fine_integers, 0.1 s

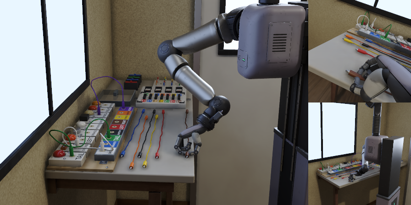R 293 6 -9, 16 49 -86, 95 -31 0, 1, tips 15 28 90, 16 47 91, 6 36 60, -8 34 53. Base. Camera 586 1248 543, -14 -95 -28, -99 15 0
29349,574,-855,-22285,-16243,-6210,61,1504,2839,8965,1599,4709,9087,565,3612,5972,-803,3408,5313,0,0,0

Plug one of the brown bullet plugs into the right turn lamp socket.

31071,174,1319,-22293,-16242,-6211,0,1587,3798,8561,1724,3924,8659,566,3611,5740,-803,3407,5118,-2,-3,0
